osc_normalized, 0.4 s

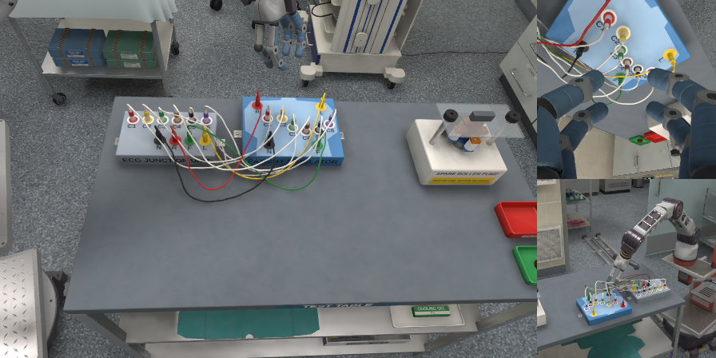R 1019 42 219, 18 -32 -93, 86 51 -1, 40, tips 18 -28 147, 18 28 147, -18 28 147, -18 -28 147. Base. Camera 705 -570 767, 25 49 -84, 93 -35 8

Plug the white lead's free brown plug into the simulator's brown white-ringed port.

[-0.037, 0.032, 0.087, 0.010, -0.009, 0.025, 0.37, 0.000, 0.000, 0.000, 0.000, 0.000, 0.000, 0.000, 0.000, 0.000, 0.000, 0.000, 0.000, 0.000, 0.000, 0.000]
